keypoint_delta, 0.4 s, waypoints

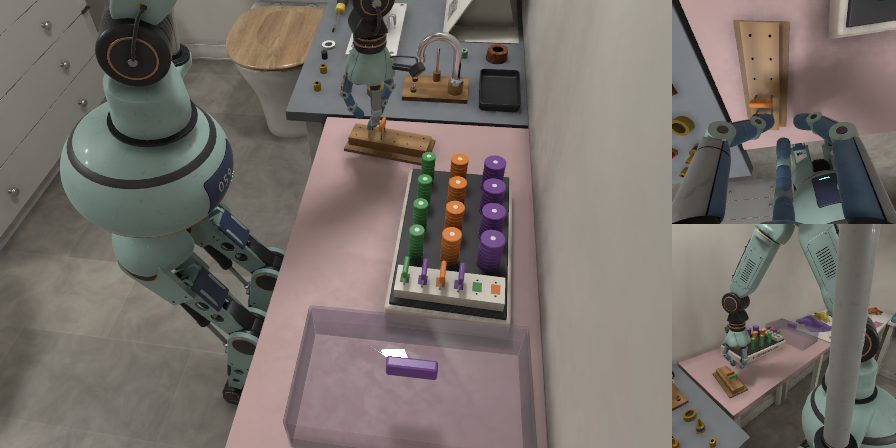R 22 708 942, -1 100 -1, -76 -2 -65, 27, tips 0 -21 146, 18 11 147, -19 10 146. Base. Camera 814, -5 74 67, 100 7 0

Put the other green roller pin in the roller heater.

R495506536499499498505500505t500500500i500500500m500501500
